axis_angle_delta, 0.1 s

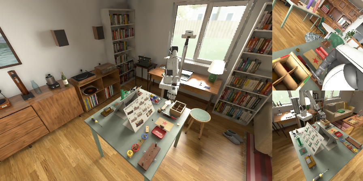R 559 150 141, 21 -3 -98, 98 6 21, 33, tips 21 26 177, 21 100 178, 9 62 105, -14 58 94, -30 55 85. Base. Camera 1767 191 1064, -76 -34 -56, -40 92 -1

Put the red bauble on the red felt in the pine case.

position: 0.4 -0.8 0.1; rotation: 0.04 -0.56 0.83 3.6; gripper: 1.8; thumb: 0.0 1.1 0.0; index: 0.0 -1.2 0.0; middle: 0.0 0.0 0.1; ring: 0.0 0.0 0.0; little: 0.0 0.0 -0.1
base: 0.0 0.0 0.0
